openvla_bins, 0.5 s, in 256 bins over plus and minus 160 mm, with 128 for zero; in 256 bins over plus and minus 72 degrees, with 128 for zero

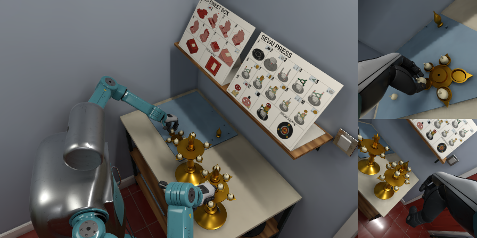R 78 291 1021, 1 71 71, 77 -45 45, 31, tips 16 15 107, 16 78 107, 6 43 74. L -41 63 1767, 1 71 71, -73 49 -48, 14, tips 15 -31 124, 24 -60 125, 7 -60 126. Base. Camera 1347, -1 -71 -71

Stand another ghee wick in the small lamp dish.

128 128 128 128 128 128 80 128 128 128 128 128 128 128 128 128 128 138 139 129 129 128 1 128 131 128 128 128 128 128 128 128 128 128 128
